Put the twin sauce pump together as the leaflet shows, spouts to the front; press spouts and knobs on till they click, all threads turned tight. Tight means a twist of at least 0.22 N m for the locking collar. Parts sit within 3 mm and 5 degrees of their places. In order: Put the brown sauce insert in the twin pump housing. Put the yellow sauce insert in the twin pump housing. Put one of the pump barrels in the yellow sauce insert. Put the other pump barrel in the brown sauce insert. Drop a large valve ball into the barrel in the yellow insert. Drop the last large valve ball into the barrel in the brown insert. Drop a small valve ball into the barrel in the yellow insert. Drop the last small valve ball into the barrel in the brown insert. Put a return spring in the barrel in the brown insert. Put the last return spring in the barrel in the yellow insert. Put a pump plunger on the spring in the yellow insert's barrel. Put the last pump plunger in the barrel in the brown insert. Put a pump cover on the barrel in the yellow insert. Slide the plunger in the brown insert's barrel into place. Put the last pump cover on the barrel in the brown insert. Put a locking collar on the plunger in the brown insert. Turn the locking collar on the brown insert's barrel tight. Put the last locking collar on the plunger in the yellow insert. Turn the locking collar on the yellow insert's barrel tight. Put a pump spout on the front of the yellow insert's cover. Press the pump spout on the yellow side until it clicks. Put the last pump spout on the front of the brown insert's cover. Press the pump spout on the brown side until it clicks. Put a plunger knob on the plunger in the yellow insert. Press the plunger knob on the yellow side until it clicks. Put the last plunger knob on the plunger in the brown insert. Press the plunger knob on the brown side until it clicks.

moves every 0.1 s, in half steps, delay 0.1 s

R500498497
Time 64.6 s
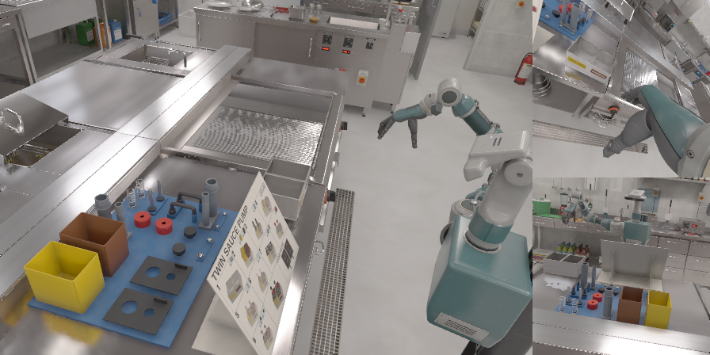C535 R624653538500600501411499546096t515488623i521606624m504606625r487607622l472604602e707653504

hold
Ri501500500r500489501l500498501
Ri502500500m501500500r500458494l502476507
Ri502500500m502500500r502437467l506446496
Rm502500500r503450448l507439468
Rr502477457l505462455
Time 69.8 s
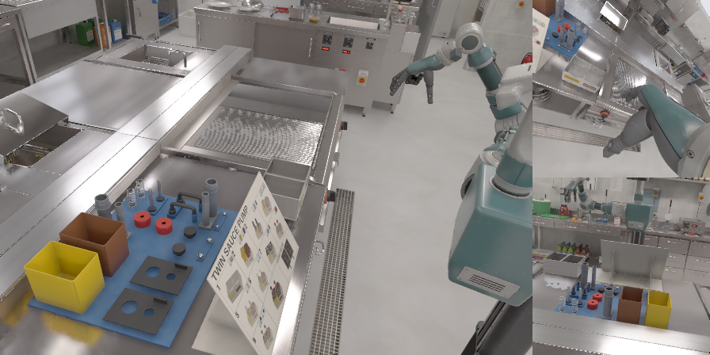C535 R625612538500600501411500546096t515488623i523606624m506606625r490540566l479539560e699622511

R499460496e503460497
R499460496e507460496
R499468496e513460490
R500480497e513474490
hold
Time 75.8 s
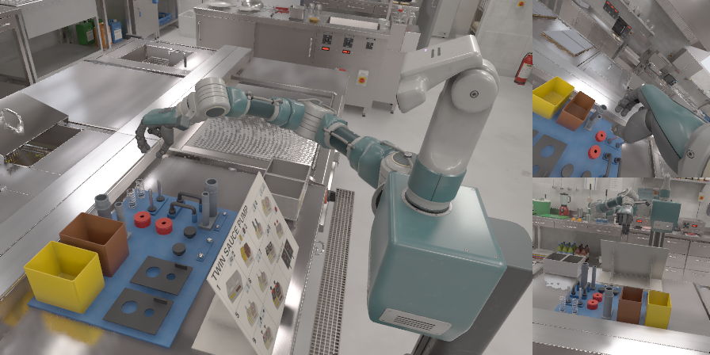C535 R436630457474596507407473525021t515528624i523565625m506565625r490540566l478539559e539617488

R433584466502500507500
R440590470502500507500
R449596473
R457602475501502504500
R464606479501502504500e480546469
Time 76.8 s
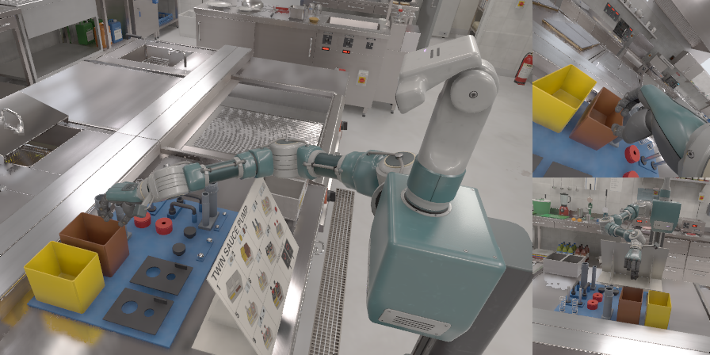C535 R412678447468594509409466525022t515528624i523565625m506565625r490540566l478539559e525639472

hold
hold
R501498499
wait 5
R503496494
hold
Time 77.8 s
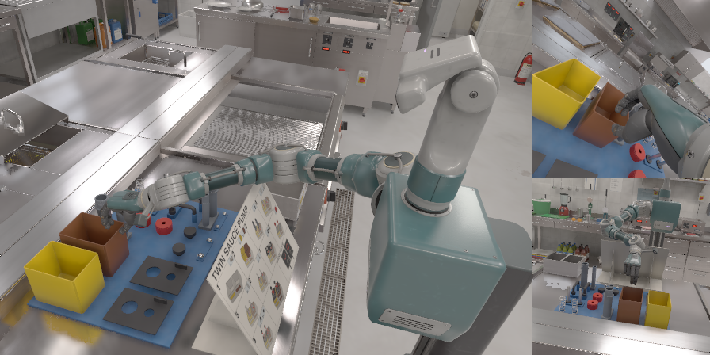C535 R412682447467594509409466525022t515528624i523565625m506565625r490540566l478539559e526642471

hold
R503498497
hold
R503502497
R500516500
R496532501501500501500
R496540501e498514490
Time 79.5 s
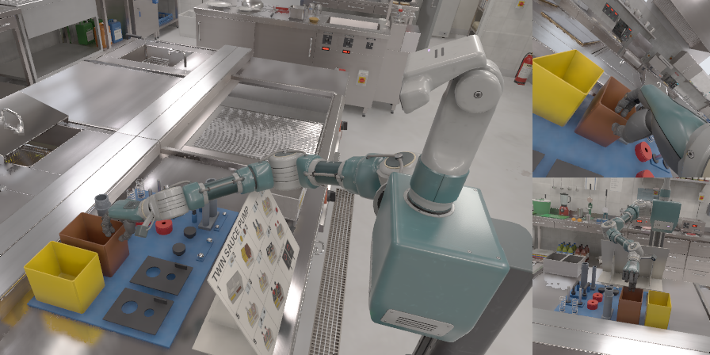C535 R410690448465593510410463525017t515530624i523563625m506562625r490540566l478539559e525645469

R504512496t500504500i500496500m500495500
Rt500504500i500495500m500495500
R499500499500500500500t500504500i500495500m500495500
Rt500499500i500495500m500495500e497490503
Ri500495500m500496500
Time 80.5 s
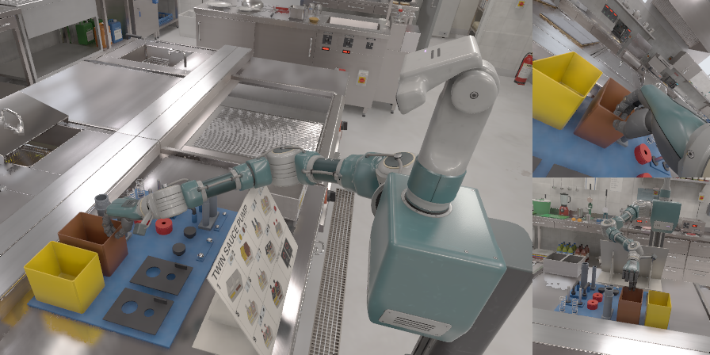C535 R409689448464593510411463526002t515537624i524554625m506553625r490540564l479539558e525642470

Rt502520492i498490497m499489495r500501498
Rt505538479i496481491m498480488r500501498l500501498e492478503
Rt508548466i494475486m498475482r500501498l500501498e487458507
R501494499r500500497l500501498e482448507
Ri496475485m497475482r500501497l500501498e485450504
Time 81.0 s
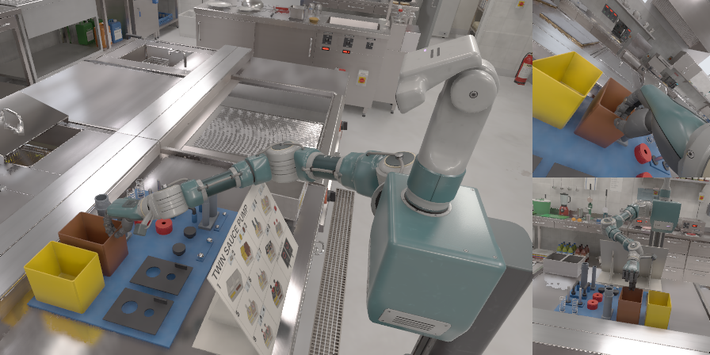C535 R409690448464593510411463526000t515540623i522552625m506552625r490541561l479540555e523638471

Rt508545468l500501498e483452500
Rm497474481r500501498l500501498e483450497
Re477452492
Re477454489
Rr499501499e484466490
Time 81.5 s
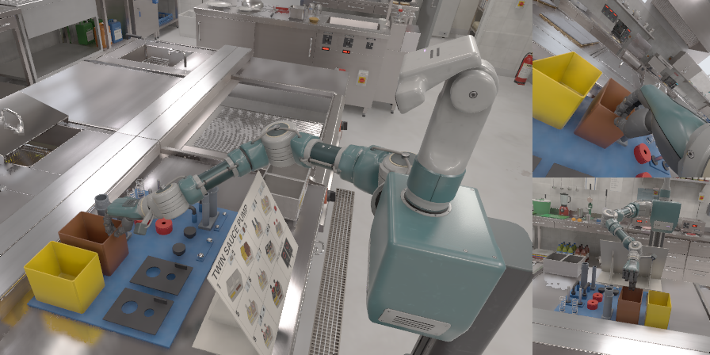C535 R410689448464593510411463526000t515541623i523552625m506552625r490542557l478542552e519626471

R501498499
hold
hold
Rt507544470i495476486m497475482
Rt503523490i498488495m498487493
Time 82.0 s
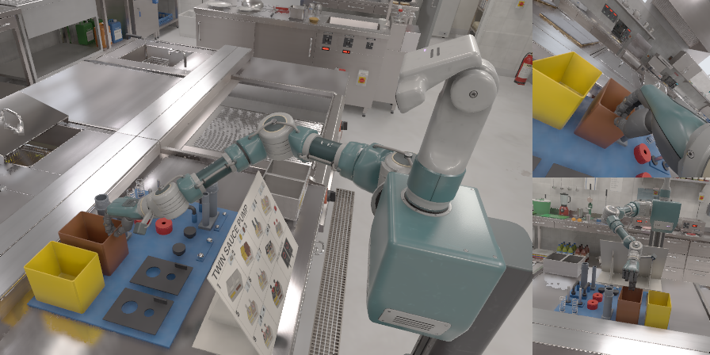C535 R409689448465593510411463526000t515541623i523552625m506552625r490542556l478542551e518621470

Rt500499500i499500500m500499500
Ri500501500m499501500
Rt499499500i499502500m498502500
Rt499500499i500502499m500502499
Rt500498499i500503499m500503499
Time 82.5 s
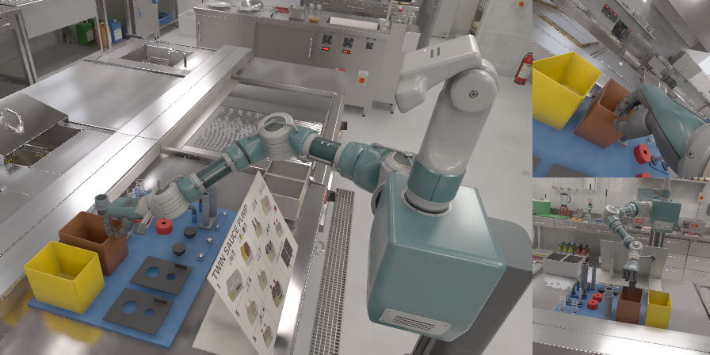C535 R409689448464593510411463526003t515537624i523555625m507554625r490542556l478542551e518621470

Rt500492500i500509500m499510500r500499504l500500502
Rt500490501i501510501m499510501l501498505
Rt500493501r501497505l500499503
Rm500503500r500499505l501498505
Rt500501500r500499505
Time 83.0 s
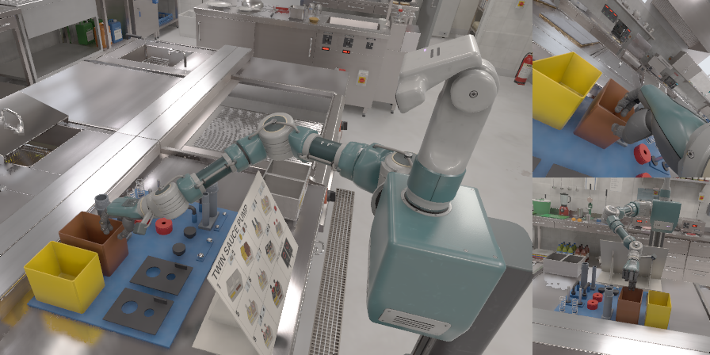C535 R409689448464593510411463526022t515528624i524565625m506564626r490540561l478540555e518621470

Rt500501500r500501503
Rr500500502l500500502
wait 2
R503504494501500499500
R506514491501502496500
R506520491
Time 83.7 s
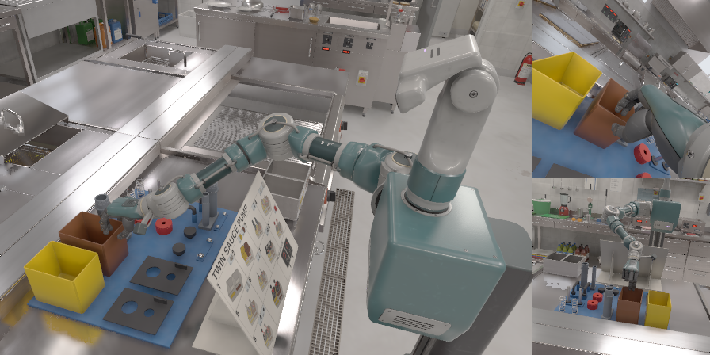C535 R409689448465593510411463526022t515528624i524565625m506565625r490540566l478539560e518621470

R504520493500502497500
R503512497
hold
hold
Rt500503500i500497500m500497500
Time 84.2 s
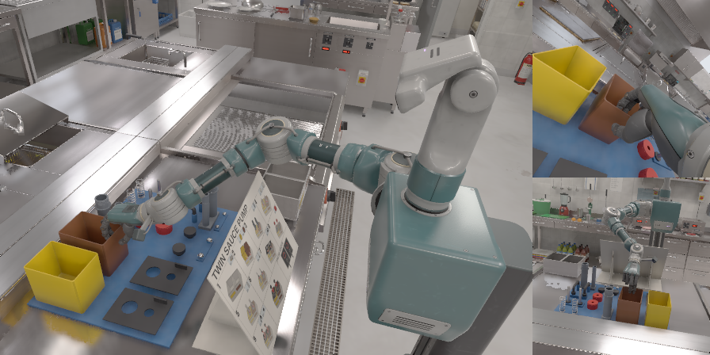C535 R410694447467594510410465527022t515528624i524565625m506565625r490540566l478539560e517623469

Rt500504500i500495500m500495500
Rt500504500m500495500
Rt500504500i500495500m500495500
Rt500503500i500495500m500495500
Rt499503500i500495500m500495500
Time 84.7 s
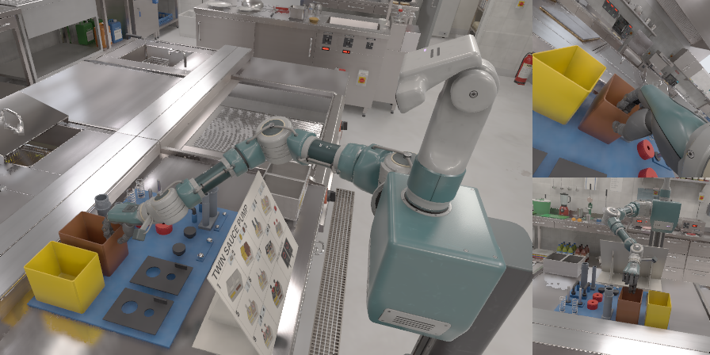C535 R410693448467594510410465527011t516534624i524559625m506559625r490540566l478539560e517623469

Rt499504500i500495500m500495500
R503500497i500494500m500499500
Rt500504500i500500499
Rt500504500i500501499
Rt501500500i499497499m500499499
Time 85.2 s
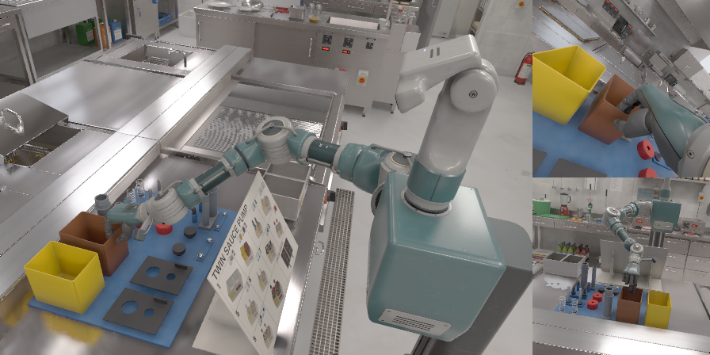C535 R410694447467594510410465527002t515538624i524555626m506556626r490540566l478539560e517623469

Rt503520491i497485495m499488494r500500498l500500499
Rt506538478i494475489m498479488r500500497l501500497
Rt508547466i492471484m497475484
Ri492473484r500500497l501501497
Ri492472484r500500497
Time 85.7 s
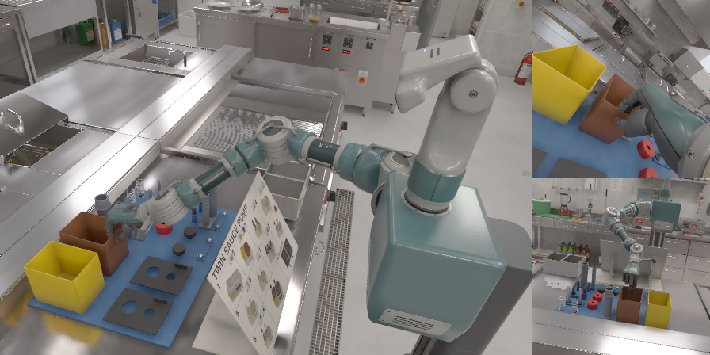C535 R410694448467594510410466527000t515541623i524552626m506553625r490540563l479539557e517623469

Rl500500498
Rr500500497l500500498
hold
Rr500501497l500501498
hold
R501498496
Rt508545468r500501499l500501498
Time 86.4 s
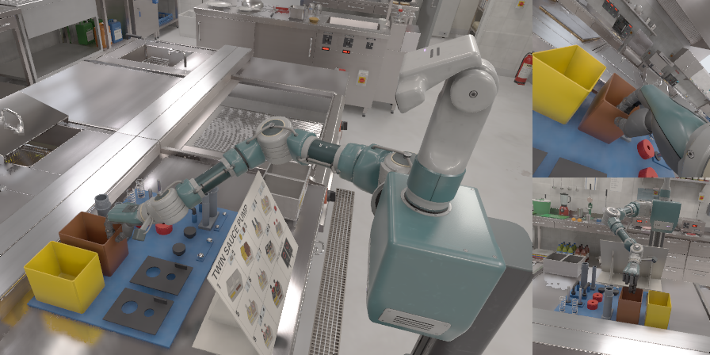C535 R410694447467594510410466527000t515542623i524552626m507553625r490541557l478541552e517623469

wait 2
R501476496r499501499
R501450496e502468507
R503414500e506444514
R507394501m497475483r500501499
R514382508
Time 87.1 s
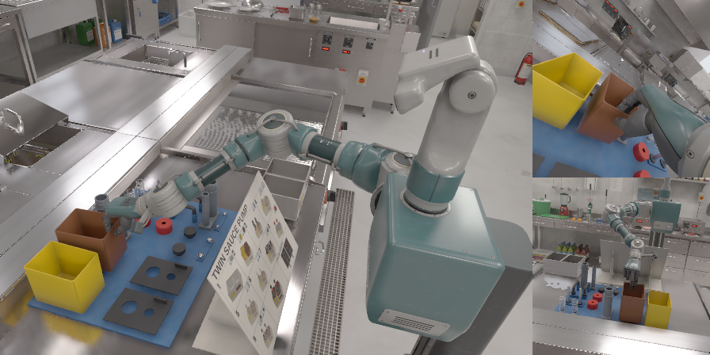C535 R410685447467594510410466527000t514542623i524552625m507554625r490542556l478542551e517617470

R523384514e527438526
R534390522e539438532
R544394529e547442535
R556402537e563450541
R563408541e569458541
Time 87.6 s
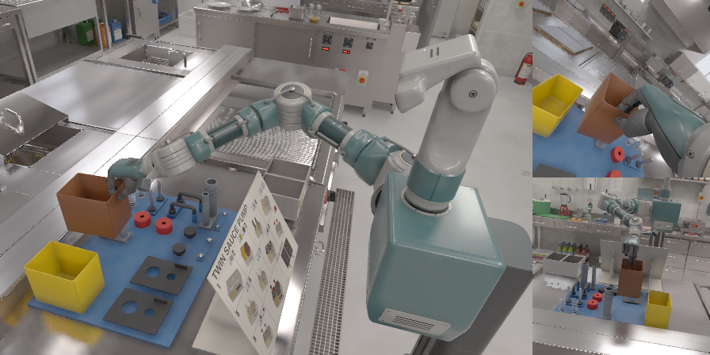C535 R418655453467594510410466527000t514542623i524552625m506554625r490543556l478542551e530598481

R571418547
R576426551
R580434555
R583440558
R586446558
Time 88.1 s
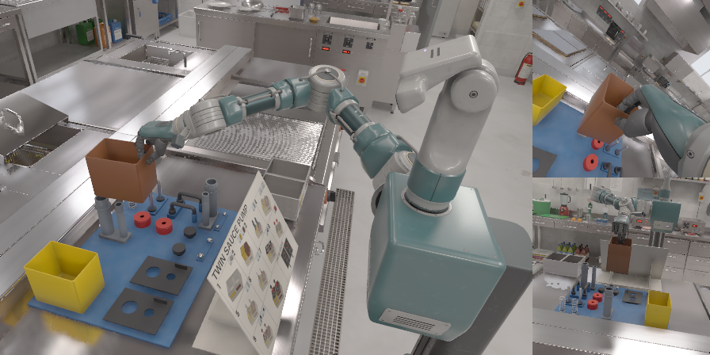C535 R435637465467594510410466527000t514542623i524552625m506554625r490543556l478542551e547594490

R590452559e601508528
R591458561
R593464562
R594470564
R594474564501502499500
